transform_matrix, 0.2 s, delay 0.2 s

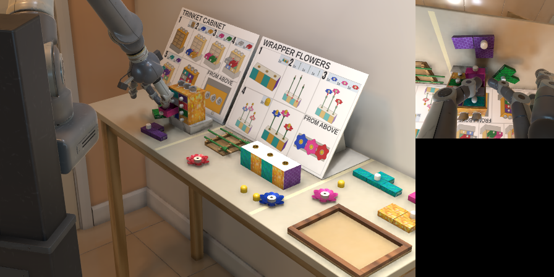R 647 -78 892, 35 -22 -91, 58 81 2, 12, tips 0 -18 175, 30 110 168, 0 17 178, -30 112 167. Base. Camera -1094 -684 1680, 86 23 -45, 25 -97 -2
matrix: -0.737 0.579 0.348 0.647 0.536 0.815 -0.221 -0.078 -0.411 0.024 -0.911 0.892; gripper: 0.012; thumb: 0.000 -0.018 0.175; index: 0.030 0.110 0.168; middle: 0.000 0.017 0.178; ring: -0.030 0.112 0.167
base: 0.000 0.000 0.000

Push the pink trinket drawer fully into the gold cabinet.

matrix: -0.735 0.554 0.391 0.626 0.495 0.833 -0.248 -0.061 -0.463 0.011 -0.886 0.899; gripper: 0.013; thumb: 0.000 -0.019 0.175; index: 0.030 0.124 0.157; ring: -0.030 0.123 0.158
